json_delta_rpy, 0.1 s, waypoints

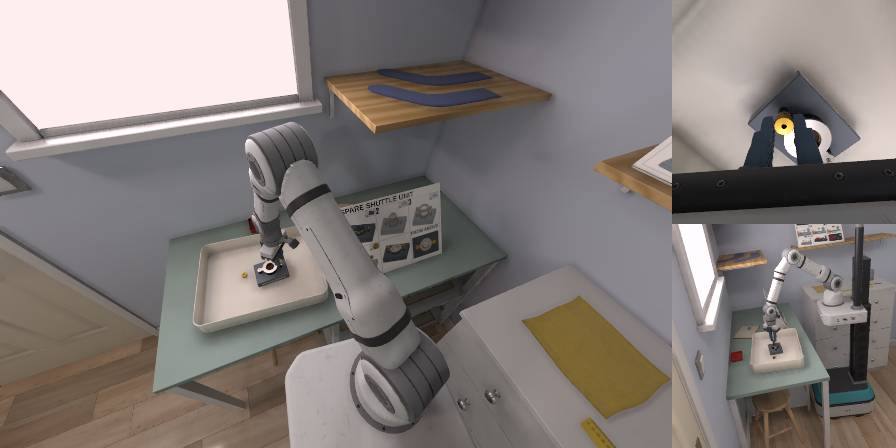R 536 219 73, 0 0 -100, -86 52 0, 19. Base. Head -14 48. Camera 0 131 828, 65 -16 -74, -24 -97 0

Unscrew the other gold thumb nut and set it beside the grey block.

{"arm": {"position": {"x": 0.2, "y": 0.0, "z": -0.8}, "rotation": {"roll": 0.0, "pitch": 0.0, "yaw": 17.8}, "grip": 0.12}, "base": {"forward": 0.4, "left": 0.0, "turn_left": 0.0}, "head": {"pan": 0.1, "tilt": -0.1}}
